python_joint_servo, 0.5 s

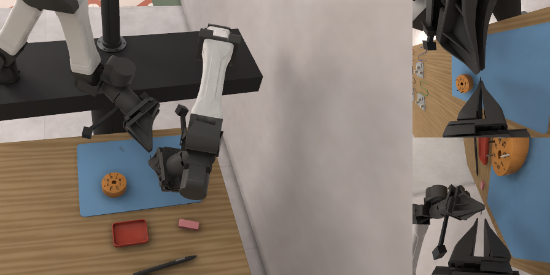R joints 59 31 142 -66 114 -67, 383 26 875, 81 53 -26, -36 9 -93, 14. L joints 23 60 49 76 55 21, 422 29 866, -30 -49 -82, -7 87 -49, 1. Camera 1024 -130 1732, -58 28 -77, 28 95 14
right.servo_j([1.026, 0.541, 2.473, -1.159, 1.996, -1.172])
right.gripper.move(0.014)
left.servo_j([0.399, 1.051, 0.861, 1.329, 0.967, 0.362])
left.gripper.move(0.001)

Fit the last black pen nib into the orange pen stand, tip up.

right.servo_j([1.026, 0.541, 2.472, -1.159, 1.995, -1.161])
left.servo_j([0.399, 1.045, 0.869, 1.321, 0.954, 0.374])
left.gripper.move(0.000)
